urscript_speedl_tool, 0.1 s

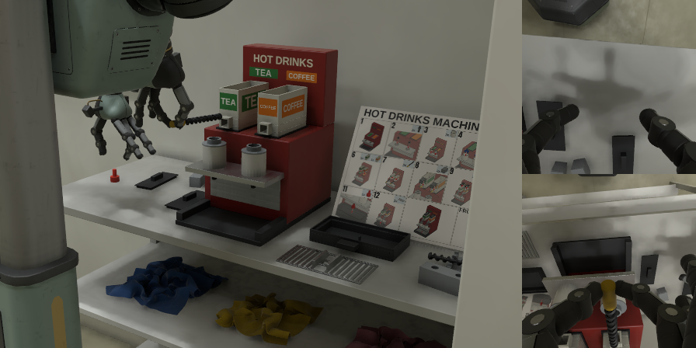R -182 299 1310, 14 97 22, -85 0 53, 8, tips 0 -14 143, 23 77 145, 0 12 146, -23 77 145. L -357 426 1514, 1 100 -1, -85 1 52, 61, tips 0 41 145, 23 -102 129, 0 -38 146, -23 -103 129. Base. Camera 576, 0 30 95, 100 -2 0

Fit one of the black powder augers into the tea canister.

speedl(in_tool([-0.009, -0.003, 0.007, 0.00, 0.00, 0.00]), a=5) # right
rq_move(255) # right
set_thumb([0.000, 0.000, 0.000]) # right
set_index([0.000, 0.000, 0.000]) # right
set_middle([0.000, 0.000, 0.000]) # right
set_ring([0.000, 0.000, 0.000]) # right
speedl(in_tool([-0.001, -0.006, -0.001, 0.00, 0.00, 0.00]), a=5) # left
rq_move(131) # left
set_thumb([0.000, 0.000, 0.000]) # left
set_index([0.000, 0.000, 0.000]) # left
set_middle([0.000, 0.000, 0.000]) # left
set_ring([0.000, 0.000, 0.000]) # left
set_base([0.000, 0.000, 0.00])
